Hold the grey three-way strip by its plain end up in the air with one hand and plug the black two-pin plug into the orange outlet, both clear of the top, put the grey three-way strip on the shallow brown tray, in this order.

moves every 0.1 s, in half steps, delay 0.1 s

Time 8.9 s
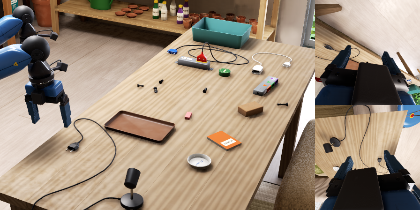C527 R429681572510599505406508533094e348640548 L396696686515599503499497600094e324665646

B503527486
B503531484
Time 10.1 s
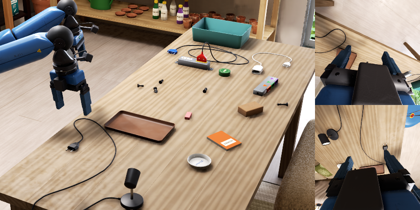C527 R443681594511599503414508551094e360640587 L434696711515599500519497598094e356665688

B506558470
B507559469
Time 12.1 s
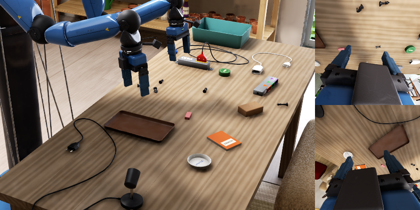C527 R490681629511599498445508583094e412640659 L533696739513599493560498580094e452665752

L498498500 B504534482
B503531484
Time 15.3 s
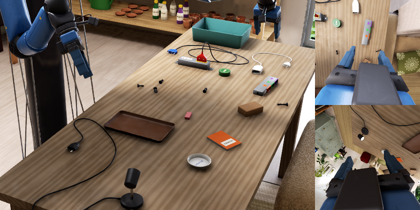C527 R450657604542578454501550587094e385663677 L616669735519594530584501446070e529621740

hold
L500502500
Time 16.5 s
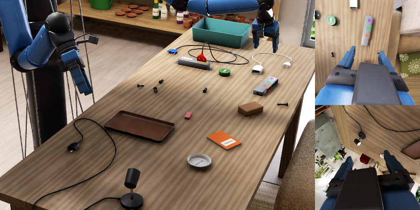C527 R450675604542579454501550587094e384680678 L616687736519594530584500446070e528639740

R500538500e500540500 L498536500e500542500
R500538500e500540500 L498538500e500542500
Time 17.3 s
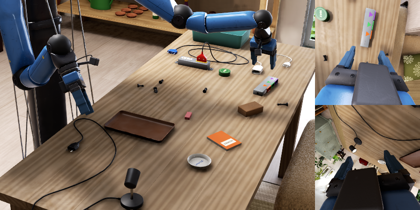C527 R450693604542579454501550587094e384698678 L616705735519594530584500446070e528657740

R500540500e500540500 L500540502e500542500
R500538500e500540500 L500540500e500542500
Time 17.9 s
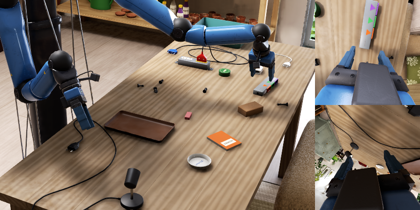C527 R450706604542579454501550587094e385711677 L616718736519594530584500446070e528671740

R500506500 L500506500
hold
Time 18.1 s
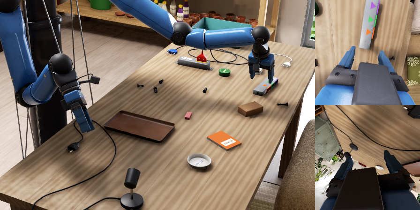C527 R450707604542578454501550587094e385713677 L616719735519594530584500446070e529672740

hold
hold
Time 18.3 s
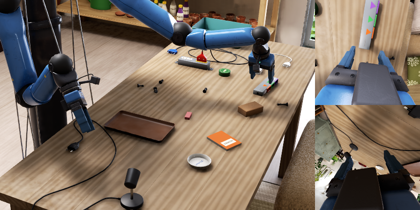C527 R450707604542578454501550587094e385712677 L616719736519594530584500446070e529672740

hold
L501516506502500500492
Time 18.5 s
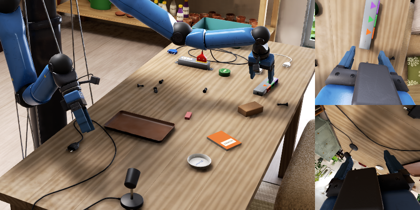C527 R450707604542578454501550587094e385712677 L616719736519594530584500446070e529672740

L499532512
L500546518
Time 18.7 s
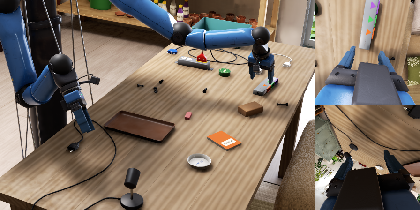C527 R450707604542579454501550587094e385712677 L616721736519593531584500446070e528672741

L502554520
L502550518
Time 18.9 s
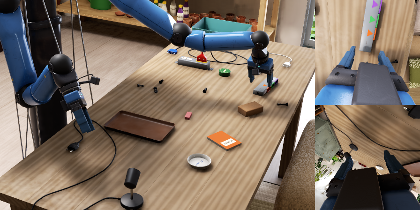C527 R450707604542579454501550587094e385712677 L616727739519593531584501446062e528673742

L504542516500502498500
L505532512
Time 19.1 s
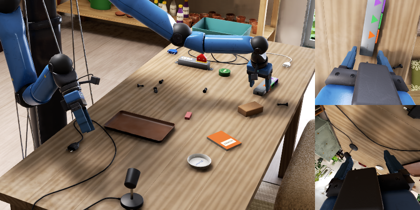C527 R450707604542579454501550587094e385712677 L617732740519593531584501446062e528674743

L503524508
L502510504
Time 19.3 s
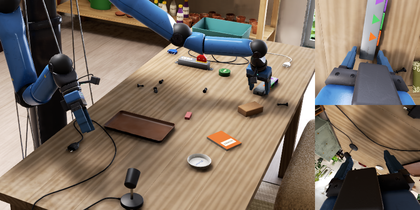C527 R450707604542579454501550587094e385712677 L617736742520593531584500445062e528673743

L500502502
hold
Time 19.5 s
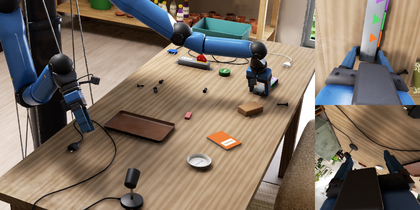C527 R450707604542579454501550587094e385712677 L617737742520593531584500445062e529673743

L500500500500500500471
hold
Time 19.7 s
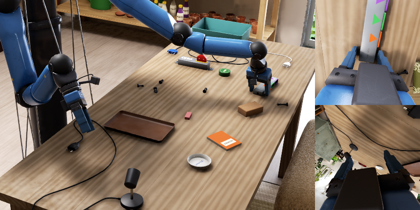C527 R450707604542579454501550587094e385712677 L617737742520593531584500445062e529673743

hold
hold
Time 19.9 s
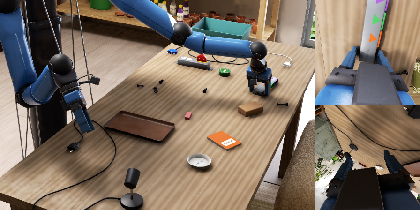C527 R450707604542579454501550587094e385712677 L617737742520593531584500445062e529673743

hold
hold
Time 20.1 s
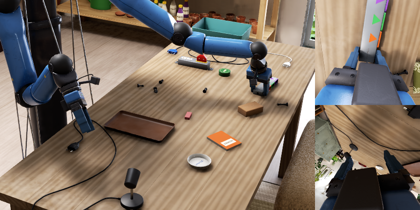C527 R450707604542579454501550587094e385712677 L617737742520593531584500445044e529673743

hold
hold
R500496502 L500496500
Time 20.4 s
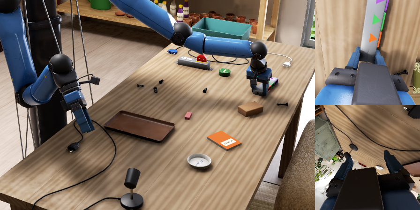C527 R450707604542579454501550587094e385712677 L617737742520593531584500445043e529673743

R500488502e500488502 L500486500e500486500
R498474500e498474502 L500474500e500472500
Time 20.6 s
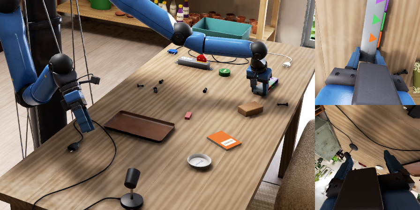C527 R450706604542579454501550587094e385712677 L618736742520593530584500445043e529672743

R498462500e498464502 L498460500e500462500
R498454500e502458498 L498450500e498460500
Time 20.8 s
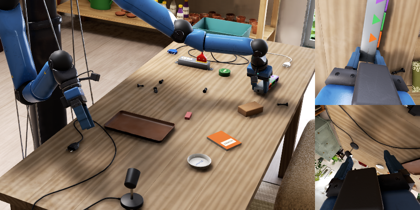C527 R450702604542579454501550587094e385707677 L618731742520593530584500445043e529668743

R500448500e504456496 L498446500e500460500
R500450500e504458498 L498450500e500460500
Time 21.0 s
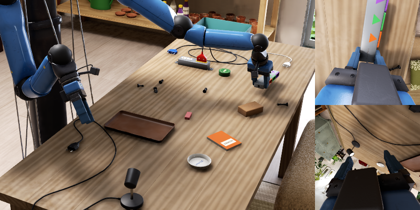C527 R450696604542579454501550587094e386702676 L617725742520593530584500445043e528663743

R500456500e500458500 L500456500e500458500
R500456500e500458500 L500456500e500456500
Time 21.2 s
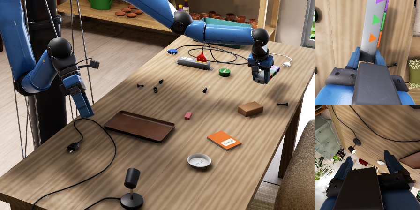C527 R450691604542579454501550587094e386697676 L617720742520593530584500445043e528658743

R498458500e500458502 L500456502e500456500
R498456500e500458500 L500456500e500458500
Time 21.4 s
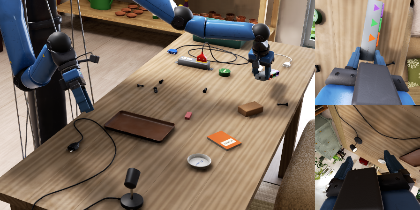C527 R450686604542579454501550587094e386693676 L618715742520593531584500445033e528654743

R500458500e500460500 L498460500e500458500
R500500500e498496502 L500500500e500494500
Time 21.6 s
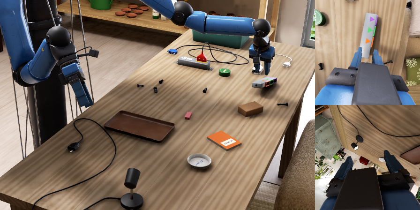C527 R450681604542578454501550587094e386688676 L617711742520593531584500445033e528649743

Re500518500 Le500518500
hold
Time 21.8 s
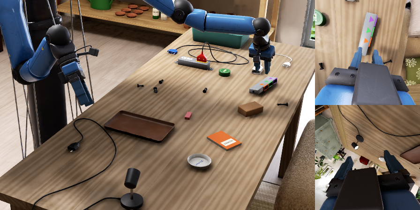C527 R450684604541579454501550587094e385690676 L617714742520593531584500445033e528651743

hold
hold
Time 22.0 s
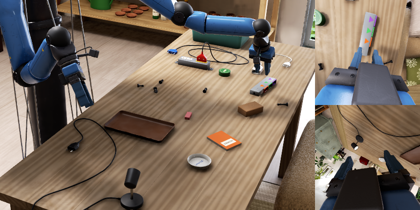C527 R450684604542579454501550587094e386690676 L618713742520593531584500445033e529651743

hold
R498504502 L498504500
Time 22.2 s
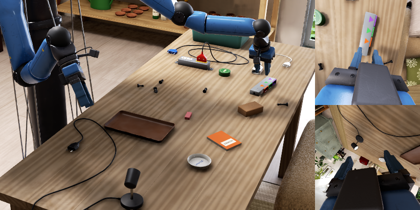C527 R450684604542579454501550587094e386690676 L618713742520593531584500445033e529651743

R500518500e500518500 L500518500e500518500
R500534500e502536498 L500532500e500536500
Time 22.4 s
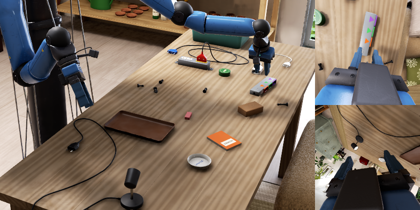C527 R450686604542578454501550587094e385692676 L617715742520593530584500445033e529652743

R500538500e502542498 L500538500e500544500
R500530500e502534498 L502532500e500536500
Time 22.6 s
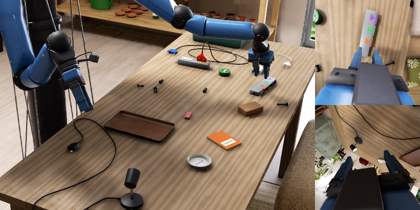C527 R450690604542579454501550587094e385697676 L617719742520593531584500445033e528658743

R500516500e502520498 L500516500e500520500
hold
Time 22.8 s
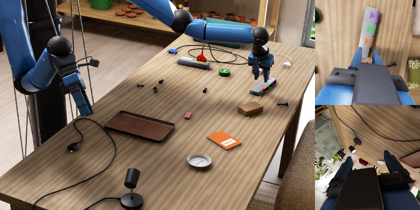C527 R450693604542579454501550587094e386699676 L618722742520593531584500445033e528660743

hold
hold
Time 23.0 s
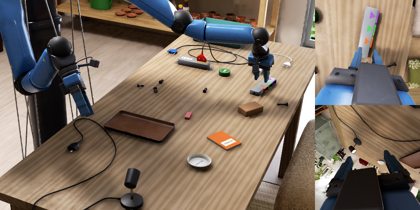C527 R450692604542578454501550587094e386699676 L618721742520593531584500445033e528660743

hold
L494504497500502500529
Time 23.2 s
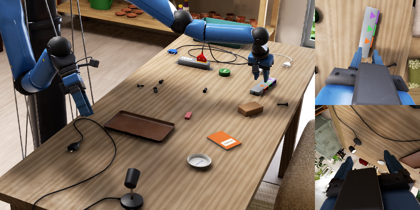C527 R450692604542578454501550587094e386699676 L617721742520593531584500445033e528660743

L485508492
L483510490500502500500
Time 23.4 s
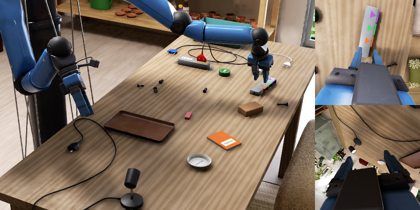C527 R450693604542579454501550587094e386699676 L616723741520593530583500445041e527663743

L485508492500502500500
L485510492500504500500
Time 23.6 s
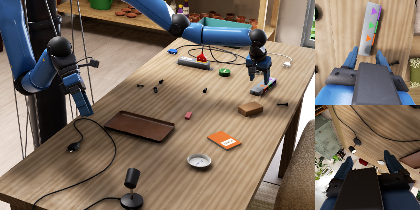C527 R450692604542579454501550587094e386699676 L614724740520593530583500444062e525665743

L485512492
L489520495498502502500
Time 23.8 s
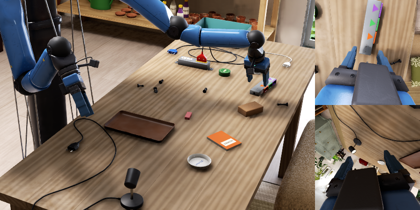C527 R450692604542579454501550587094e386699676 L613725739521593530582500443062e523667743

L496528500
L503538508
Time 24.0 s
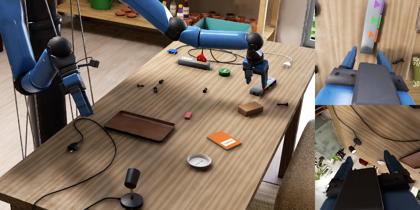C527 R450692604542579454501550587094e386699676 L612728739520593529582500442062e523667743

L507544513
L509536513
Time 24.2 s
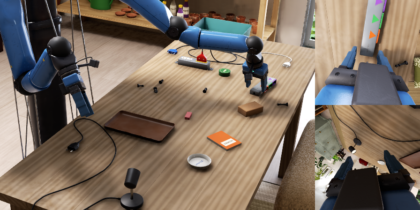C527 R450692604542579454501550587094e386699676 L613733740520594529582500442062e525665743

L507526509
L502512504
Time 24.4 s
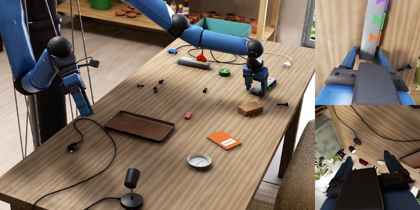C527 R450692604542579454501550587094e386699676 L614736741520594529582500443062e526663743

hold
hold
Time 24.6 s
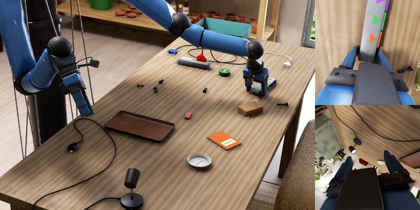C527 R450692604542579454501550587094e386699676 L614737741520594529582500442062e526663743

L500500500500500500471
hold
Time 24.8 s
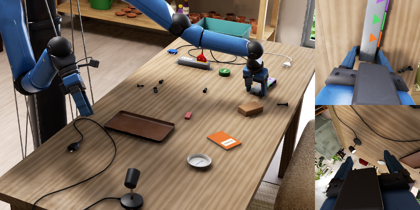C527 R450692604542579454501550587094e386699676 L614737741520594529582500442062e527663743

hold
hold
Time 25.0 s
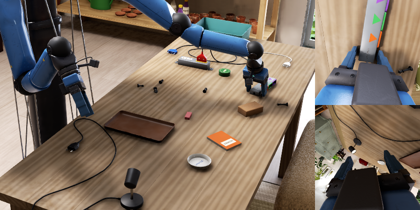C527 R450692604542579454501550587094e386699676 L614737741520594529582500443061e527663743

hold
hold
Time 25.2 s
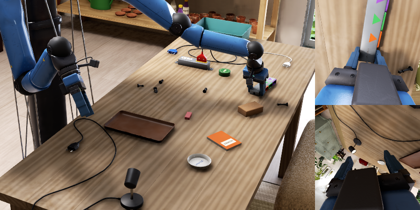C527 R450692604542579454501550587094e386699676 L614737741520594529582500442043e527663743

hold
hold
R500496500 L500494500
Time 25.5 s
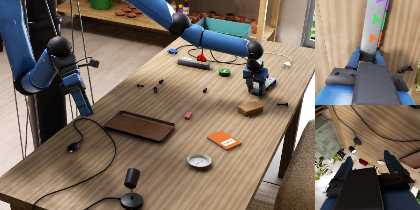C527 R450692604542579454501550587094e386699676 L614737741520594529582500442043e527663743

R500482500e500482500 L500482500e496488500
R498466500e500466500 L500464502e496472500
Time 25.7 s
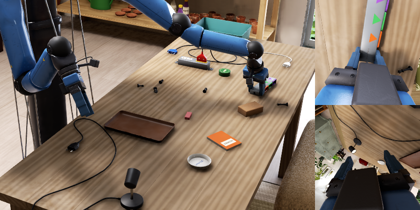C527 R450691604542579454501550587094e386698676 L614735741520594529582500442043e526662743

R498454500e502458498 L500450502e496466500
R498452500e504458496 L498450500e494468501
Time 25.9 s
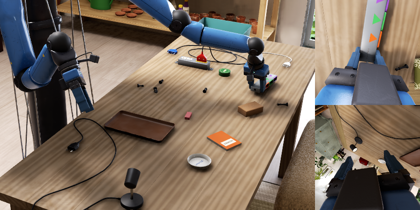C527 R450686604542579454501550587094e386693675 L614730742520594529582500442043e526658744

R500456500e502460498 L498456500e496466500
R500462500e498462502 L500462500e498462498
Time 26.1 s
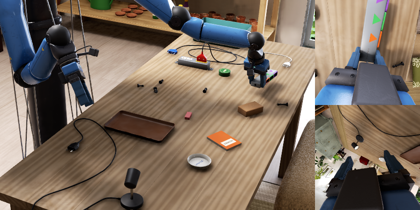C527 R450680604542578454501550587094e387689675 L614725742520594529582500442043e526654744

R500466500e498462502 L500464500e500462498
R500468500e496462504 L500466500e500460498
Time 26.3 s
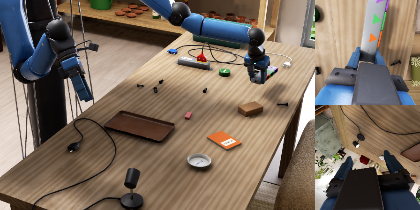C527 R450677604542579454501550587094e386685675 L614721742520594529582500442043e526650744

R498478500e493468507 L500478500e502462498
Le500478498
